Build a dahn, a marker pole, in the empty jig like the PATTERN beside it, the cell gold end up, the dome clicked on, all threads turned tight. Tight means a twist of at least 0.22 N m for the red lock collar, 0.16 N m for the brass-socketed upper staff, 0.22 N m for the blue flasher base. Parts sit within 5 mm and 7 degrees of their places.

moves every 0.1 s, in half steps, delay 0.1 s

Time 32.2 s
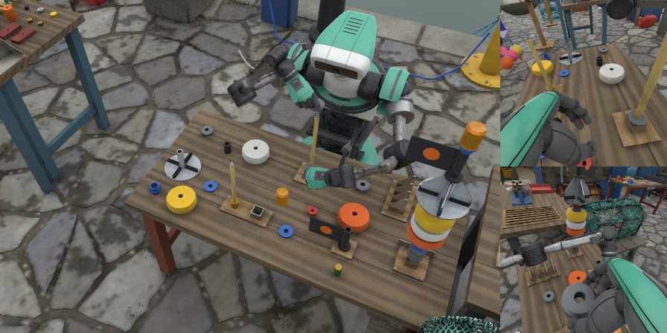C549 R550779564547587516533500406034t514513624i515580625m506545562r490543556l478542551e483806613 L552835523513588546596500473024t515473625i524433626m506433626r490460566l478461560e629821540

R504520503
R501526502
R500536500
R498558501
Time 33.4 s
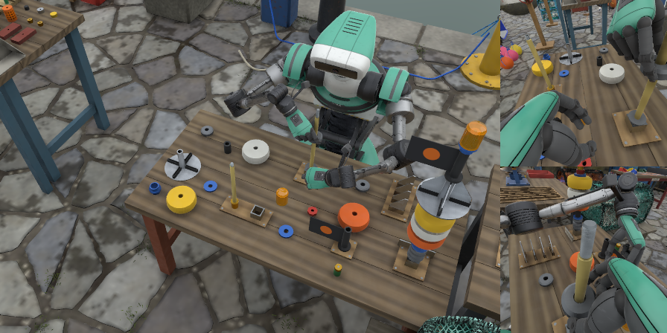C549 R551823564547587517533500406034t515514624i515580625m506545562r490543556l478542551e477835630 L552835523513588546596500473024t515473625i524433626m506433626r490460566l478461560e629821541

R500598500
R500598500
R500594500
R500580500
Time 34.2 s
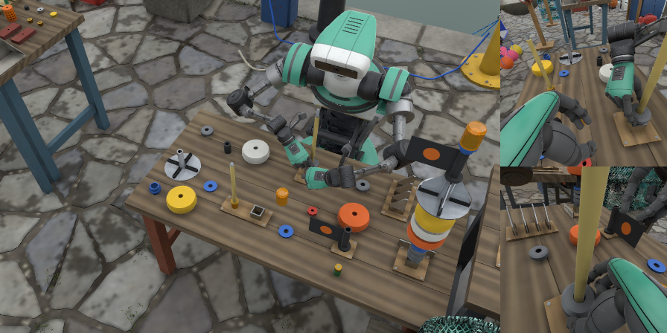C549 R551861564547587517533500406034t516514624i515580625m506545562r490543556l478542551e479849647 L552835523513588546596500473024t515473625i524433626m506433626r490460566l478461560e629821541

R500500500t501500500i500501500
Rt500499500i500501500
Rt500499500i500502500
Rt500498500i500502500
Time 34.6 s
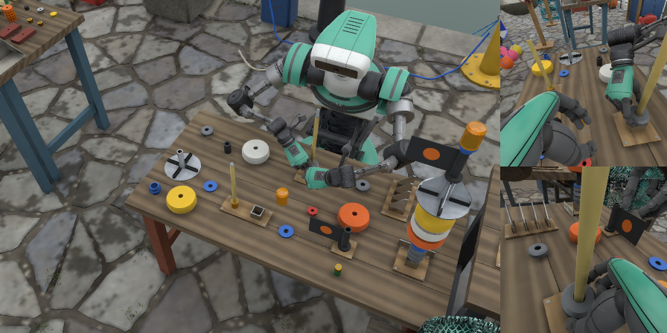C549 R551861564547587517533500406038t516511624i515583625m506545562r490543556l478542551e479849647 L552835523513588546596500473024t515473625i524433626m506433626r490460566l478461560e629821541

Rt500494500i501505500m500500502r500499501l500499501
Rt499493500i500506500m500499506r500499502l500500503
Rt499496500i500503500m500499508r500498506l500499504
Rm500499507r500499504l501497504
Rm500500506r500499507l501498505 Lt500502500i500498500m500501499
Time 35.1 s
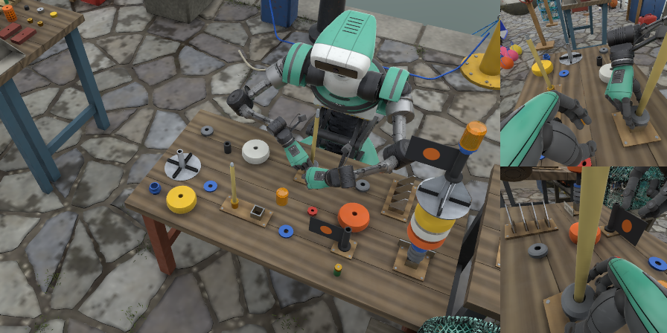C549 R551861564547587517533500406046t515505625i515588625m506544568r490542558l478541554e479849647 L552835523513588546596500473024t515473625i524433626m506433626r490460566l478461560e629821541

Lt500510501i499488502m500508494
Lt500523502i497474502m499519477
Rm500500501r500500502l500500502 Lt500533499i496468499m500521462
Lt500530497i493473496m501515461
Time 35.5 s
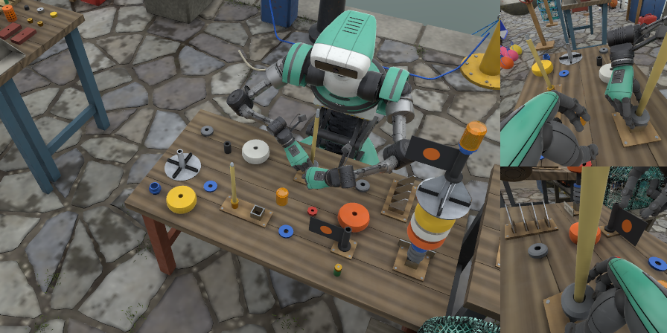C549 R551861564547587517533500406045t515506625i515588625m506544574r490541565l479539559e479849647 L552835523513588546596500473041t515488627i522415628m504447611r490460566l478461560e629821541

Li494485496m501506475
Lm500500487
Lm500500493
hold
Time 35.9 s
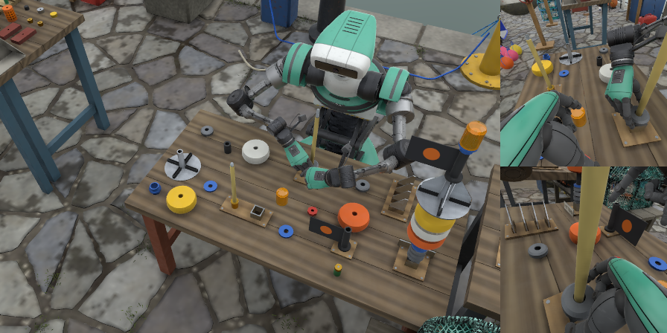C549 R551861564547587517533500406045t515506625i515588625m506543574r490541566l478539560e479849647 L552835523513588546596500473070t515511623i516395624m506457578r490460566l478461560e629821541

R489494496t500496500i500505500 L512506505t500491501i499505501
R471482490 L532516511500498500500t500486501i500511501
R454466489500502500500t500497500i500503500 L556530519t500492501i500508501
R443448492500506500500 L578544528502496499500t500495500i500506500
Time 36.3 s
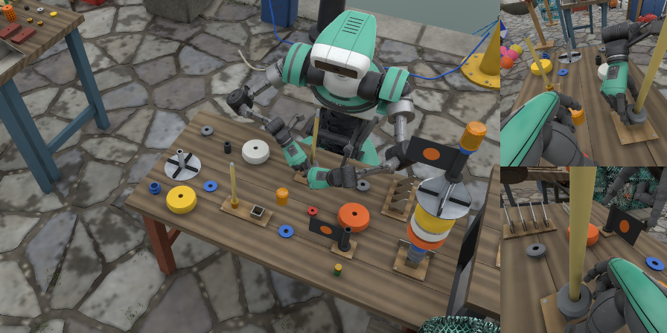C549 R548860563547587517533500406049t515503625i515591625m506543574r490541566l478539560e478848647 L555837524513588546596500473060t515504624i515400625m506457574r490460566l478461560e633823541

R438430506500512500500 L593554535502494499500t500497500i500504500
R437414522500518500500e469452528 L601556538t500490500i500510501m500500499r500500499l500499499
R435406532501518502500e467446538 L602556539500496500500t500498500i500503500m500499500r500500501e620524540
R431408536501516502500 L602558539502496499500e619508548
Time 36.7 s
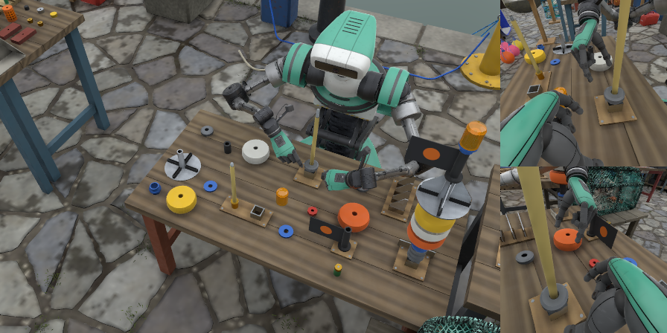C549 R533843565548587512523500403050t515502625i515592625m506543574r490541566l478539560e471838653 L576849532511588547597500477046t515495624i515411626m506457574r490460565l478461559e662834547

R428412540500514500500 L599554538502496499500m500500501r500500501l501500501
R423418542500514500500 L594552537502496499500
R416422543500512500500 L578542528
R413430545500512500500 L557532521500498500500
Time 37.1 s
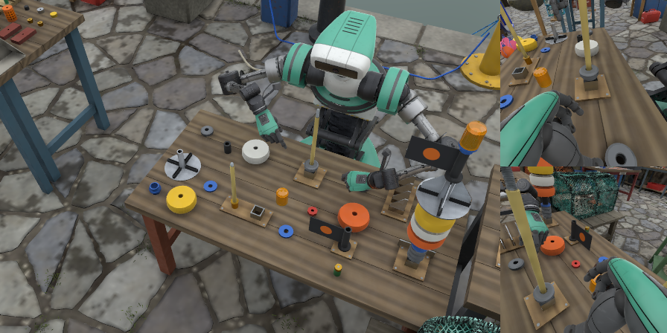C549 R520827572549587506513500401050t515502625i515592625m506543574r490541566l478539560e468830661 L595859539510588547598500480049t515497624i515409625m506456574r490460567l479461560e679833557

R407438547500512500500 L535520512
R405446551502512499500
R401456553502510499500 L503500501
R400468555501510502500e510470557 L500500500502500499500
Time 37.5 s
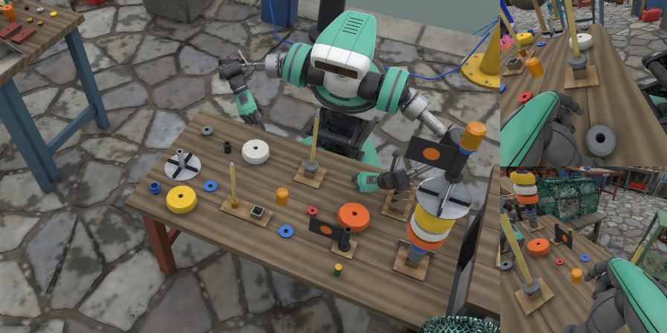C549 R498811584549587501502499400050t515502625i515592625m506543574r490541566l478539560e468818678 L603864542509588547598500481049t515497624i515409625m506457575r490460567l479461560e688830562

R401480557501510502500e510512529
R398496561501510502500
R396510564502510499500
R398524565502510499500
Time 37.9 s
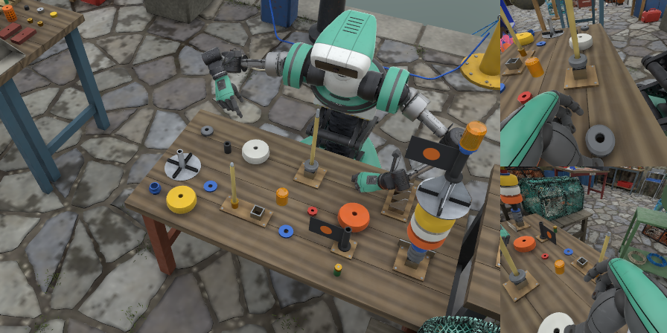C549 R479807594549587497496499400050t515502625i515592625m506543574r490541566l478539560e469822681 L603864542509587548598500482049t515497624i515409625m506457575r490460567l479461560e688830562

R402536563503510501500
R406550564503508501500e514532515 L501498502
R412560561503508501500e515518531
R417568558501508502500e518514536
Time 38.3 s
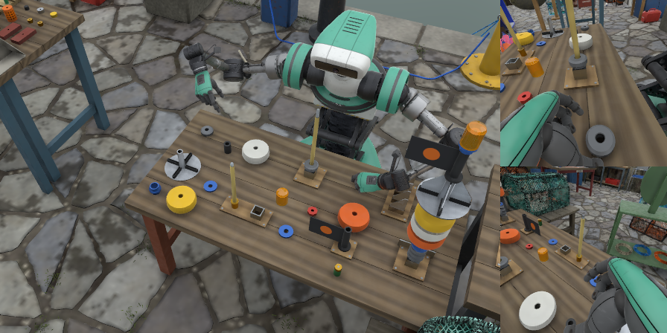C549 R456815609549587493488499401050t515502625i515592625m506543574r490541566l478539560e473832684 L603864542509587548598500481049t515497624i515409625m506457575r490460567l479461560e688830562

R425570557501506502500e515514526
R434570552503506501500e514510524
R445566542e511508519
R459550531501504502500e508508512
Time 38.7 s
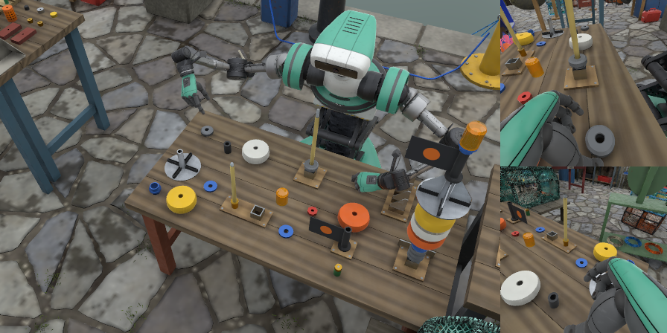C549 R440829621548587491483499401050t515502625i515592625m506543574r490541566l478539560e476835689 L603864542509587548598500481049t515497624i515409625m506457575r490460567l479461560e688830562

R476532519
R489514510
R497504504
hold
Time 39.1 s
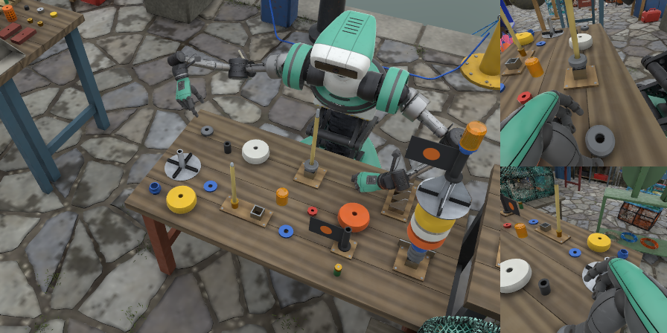C549 R436835624548587490482499402050t515502625i515592625m506543574r490541566l478539560e477836690 L603864542509587548598500481049t515497624i515409625m506457575r490460567l479461560e688830562

hold
hold
L501520506
L504540513t500497500i500504500
L507548519501500502500t500495500i500506500
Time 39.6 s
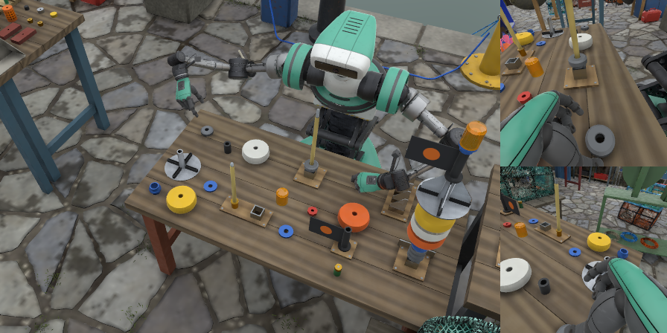C549 R436835624548587491482499402050t515502625i515592625m506543574r490541566l478539560e477836690 L603867543509587548598500481049t515497624i515409625m506457575r490460567l479461560e689830563

L506544522i500506500
L503536521t500495500i500506500
L501526515t500496500i500506500
L502514508t500496500i500506500
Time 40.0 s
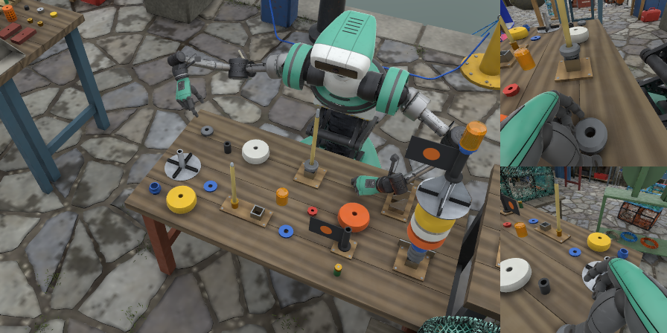C549 R436835624548587491482499402050t515502625i515592625m506543574r490541566l478539560e477836690 L604876547509587548598500481040t515492624i515417625m506457574r490460567l479461560e691830566

Lt500496500i500505500
Lt500496500i500499500
Li500499500
L500500500t500493500i500508500m500500499r500500499l500500499
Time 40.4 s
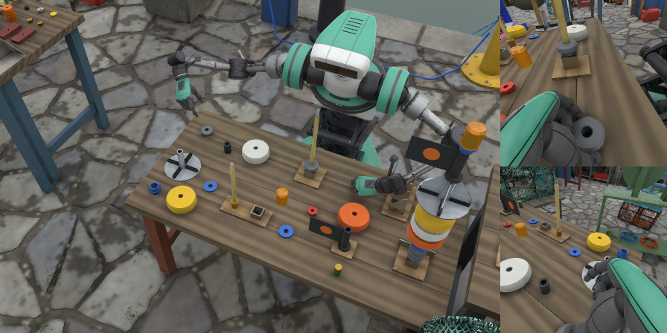C549 R436835624548587491482499402050t515502625i515592625m506543574r490541566l478539560e477836690 L604877548509587548598500482036t515489624i515419625m506457574r490460567l479461560e691830566

Lt501485498i502518498m500500497r500500497l500500497
Lt501478496i502525495
Lt501478496m501500497r500500497
Lt501476496i502524495m501500497r500500497l501500498
Lm500500497r500500497l501499498
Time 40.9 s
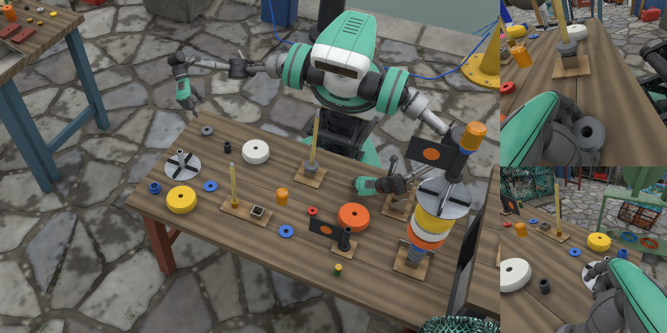C549 R436835624548587491482499402050t515502625i515592625m506543574r490541566l478539560e477836690 L604877548509587548598500482033t515487624i515422625m506457571r490460564l479461557e691830566

Lt502475496m500500497r500500497l501499498
Lm500500497r500500497l500500498
hold
Lm500500497r500499497l500500498
L500496500
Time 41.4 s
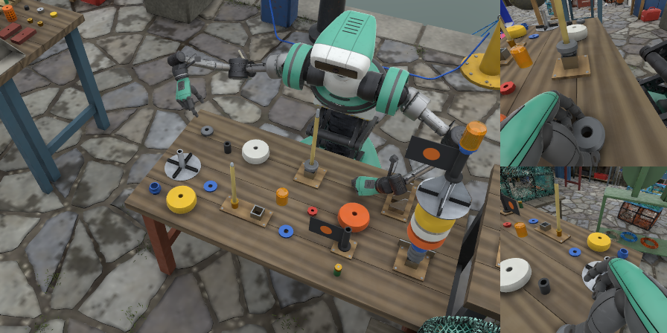C549 R436835624548587491482499402050t515502625i515592625m506543574r490541566l478539560e477836690 L604877548509587548598500482033t515487624i515422625m507456567r490460559l479460554e691830566

L500476500m500500497l500499498
L496450502
L484420499498496501500m500499498r499499499
L471400494497494499500
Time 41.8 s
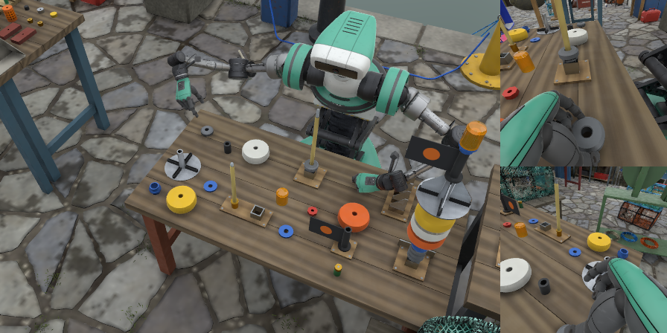C549 R436835624548587491482499402050t515502625i515592625m506543574r490541566l478539560e477836690 L604870548508587548598500482033t515487624i515422625m507456564r491459557l479459552e691829566

L461392492500492500500m500499499l500499499e473496471
L455390491500488500500r500499499e465496466
L454388492500486500500e459496462
L453388494500486500500e453494458
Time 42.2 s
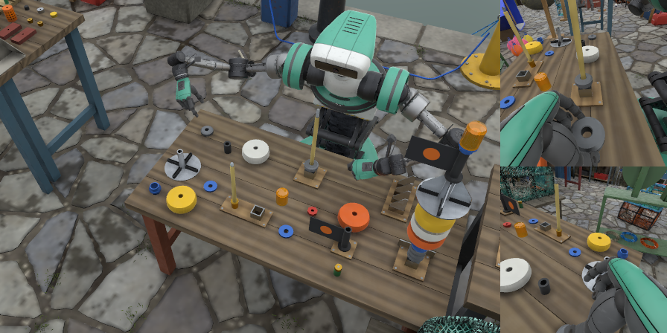C549 R436835624548587491482499402050t515502625i515592625m506543574r490541566l478539560e477836690 L595847546505588548599500489033t515487624i515422625m506455562r490458556l478458551e686828560

L453390494500484500500e448488457
L453390494500482500500e446480457
L450390498500482500500e442472459
L448390503500480500500
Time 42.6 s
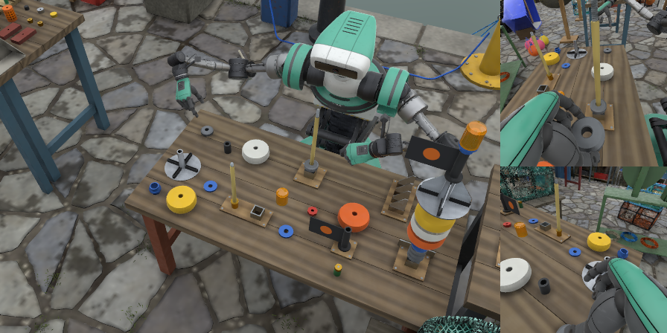C549 R436835624548587491482499402050t515502625i515592625m506543574r490541566l478539560e477836690 L584823545499588548600500501033t515487624i515422625m506455562r490458556l478458551e675825551

L447394506500478500500
L444394509501478502500
L443396515499478503500
L442398517498478501500
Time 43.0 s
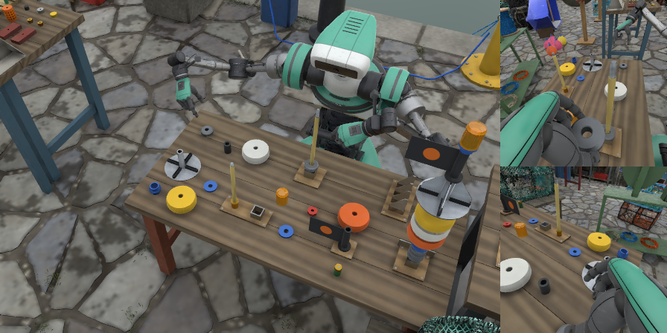C549 R436835624548587491482499402050t515502625i515592625m506543574r490541566l478539560e477836690 L572800546492587548599500516033t515487624i515422625m506455562r490458556l478458551e661816543

L445404520498478501500e443432488
L448412521501482502500e448434494
L460432518501486502500
L472454511500490500500
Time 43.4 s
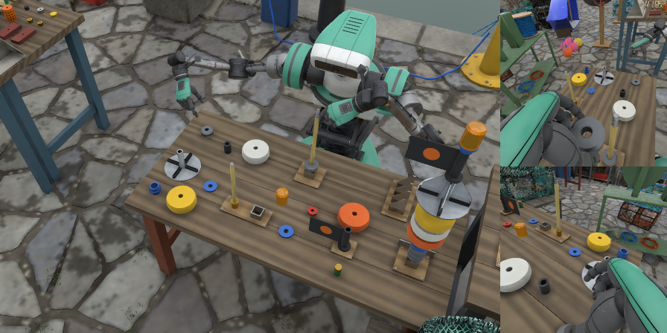C549 R436835624548587491482499402050t515502625i515592625m506543574r490541566l478539560e477836690 L560781550486587546595500530033t515487624i515422625m506455562r490458556l478458551e648802540

L487476504
L498490501
L503498501499500503500
hold
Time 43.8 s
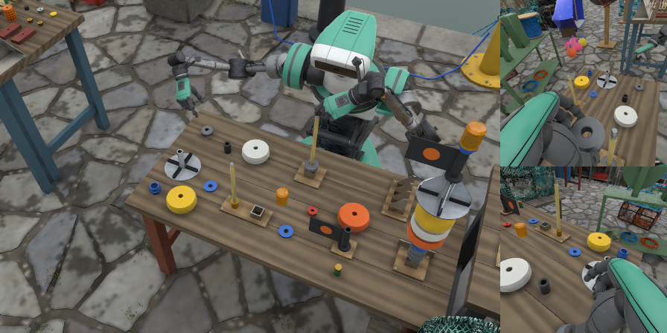C549 R436835624548587491482499402050t515502625i515592625m506543574r490541566l478539560e477836690 L557776551484588546594500533033t515487624i515422625m506455562r490458556l478458551e644798540

hold
L493500521
L484504541503500501500
L481508552
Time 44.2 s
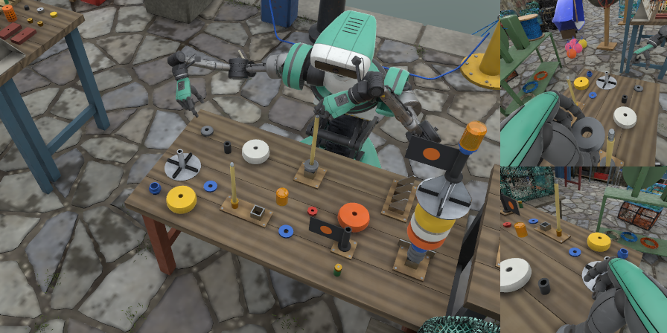C549 R436835624548587491482499402050t515502625i515592625m506543574r490541566l478539560e477836690 L555777555483587546594501533033t514487624i515422625m506455562r490458556l478458551e643798540

L480510550503500501500
L485512538
L493516521
L498520510
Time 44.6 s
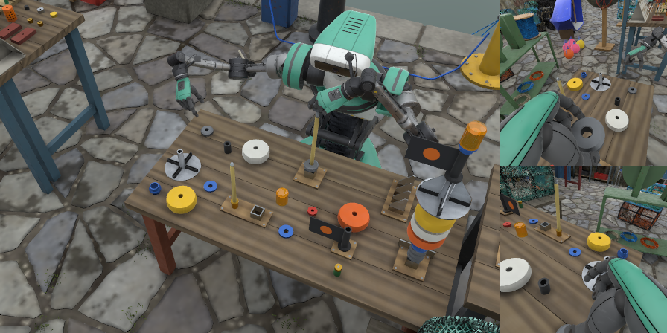C549 R436835624548587491482499402050t515502625i515592625m506543574r490541566l478539560e477836690 L552780563483587547594500533033t514487624i515422625m506455562r490458556l478458551e642799540

L501524502
L502532499
L502544499
L500568500e531540500
